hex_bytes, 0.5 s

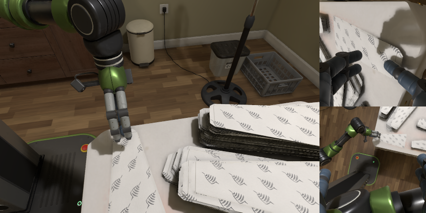R -269 -274 110, 30 92 25, 47 9 -88, 126, tips 0 -75 146, 12 74 147, -12 74 147. L -85 336 226, 17 68 -72, -15 74 66, 33, tips 0 26 145, 12 -24 147, -12 -24 147. Camera 1115, -1 75 66, 100 1 0

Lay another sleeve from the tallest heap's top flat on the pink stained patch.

8008008008008008000008008008008008008008008008007A07DA4E9A6F6516EE877800873800800783801800788802
